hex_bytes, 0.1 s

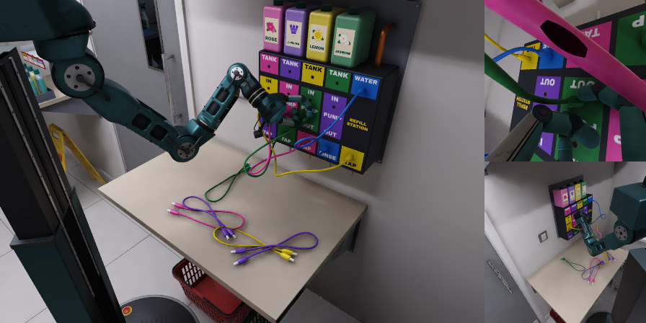R 180 488 925, 87 49 12, 5 -32 95, 38, tips 0 30 106, 23 13 146, -22 13 146. Base. Camera 1713, -1 56 83, 100 2 0

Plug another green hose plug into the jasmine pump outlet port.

800800800800800800BBE8008008007E07E88118177ED810800800800
